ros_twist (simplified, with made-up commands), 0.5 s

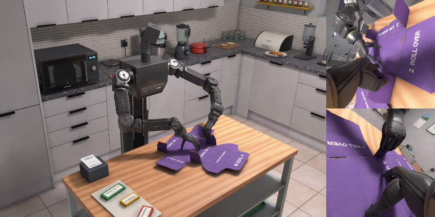R 511 3 12, 1 1 -100, 67 74 1, 81, tips 13 -9 103, 18 89 104, 0 97 104, -10 90 102, -24 88 86. L 542 134 49, 35 -3 -93, 15 99 3, 0, tips 19 -35 104, 15 -44 105, 5 -40 104, -10 -36 100, -23 -40 92. Base. Camera 1778 -1237 1107, -71 57 -42, 62 78 1

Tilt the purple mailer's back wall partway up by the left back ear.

right_twist: {linear: {x: -0.002, y: 0.001, z: 0.000}, angular: {x: 0.00, y: -0.01, z: 0.00}}
right_gripper: {position: 0.081}
right_thumb: {thumb_x: -0.001, thumb_y: -0.002, thumb_z: 0.000}
right_index: {index_x: 0.000, index_y: 0.000, index_z: 0.000}
right_middle: {middle_x: 0.006, middle_y: -0.010, middle_z: 0.001}
right_ring: {ring_x: 0.000, ring_y: 0.000, ring_z: 0.000}
right_little: {little_x: 0.000, little_y: 0.000, little_z: 0.000}
left_twist: {linear: {x: 0.001, y: 0.000, z: 0.004}, angular: {x: 0.00, y: 0.00, z: 0.00}}
left_gripper: {position: 0.005}
left_thumb: {thumb_x: -0.001, thumb_y: 0.049, thumb_z: 0.017}
left_index: {index_x: 0.000, index_y: -0.028, index_z: 0.008}
left_middle: {middle_x: 0.004, middle_y: -0.016, middle_z: 0.004}
left_ring: {ring_x: 0.000, ring_y: -0.018, ring_z: 0.001}
left_little: {little_x: 0.000, little_y: -0.012, little_z: 0.000}
cmd_vel: {linear: {x: 0.000, y: 0.000}, angular: {z: 0.000}}
